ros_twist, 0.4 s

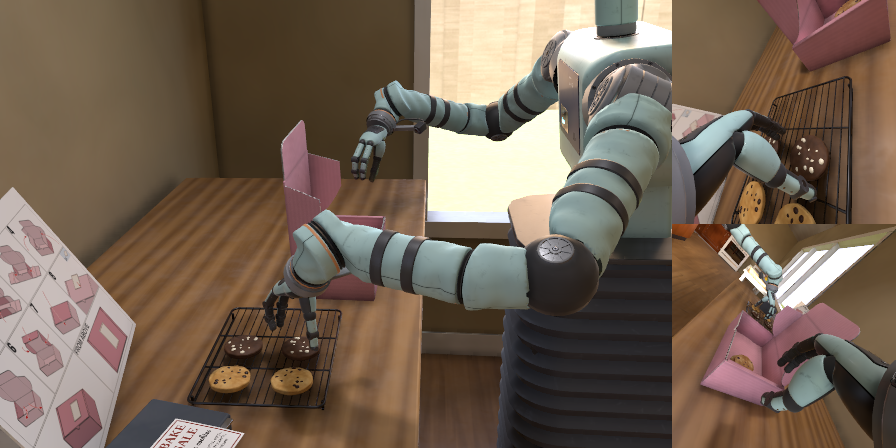R 466 -178 945, 14 34 -93, 35 86 37, 40, tips 13 13 105, 18 65 106, 3 66 105. L 528 322 855, 0 0 -100, -76 65 0, 75, tips 13 5 105, 18 -83 106, 4 -83 105. Base. Camera 327 1194 1378, 14 -92 -37, -99 -14 -3

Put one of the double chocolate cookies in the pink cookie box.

right_twist: {linear: {x: 0.000, y: 0.000, z: 0.000}, angular: {x: 0.00, y: 0.00, z: 0.00}}
right_gripper: {position: 0.040}
right_thumb: {thumb_x: 0.000, thumb_y: 0.000, thumb_z: 0.000}
right_index: {index_x: 0.000, index_y: 0.000, index_z: 0.000}
right_middle: {middle_x: 0.000, middle_y: 0.000, middle_z: 0.000}
left_twist: {linear: {x: -0.024, y: -0.016, z: 0.001}, angular: {x: 0.00, y: 0.00, z: 0.00}}
left_gripper: {position: 0.075}
left_thumb: {thumb_x: 0.000, thumb_y: 0.000, thumb_z: 0.000}
left_index: {index_x: 0.000, index_y: 0.000, index_z: 0.000}
left_middle: {middle_x: 0.000, middle_y: 0.000, middle_z: 0.000}
cmd_vel: {linear: {x: 0.000, y: 0.000}, angular: {z: 0.000}}
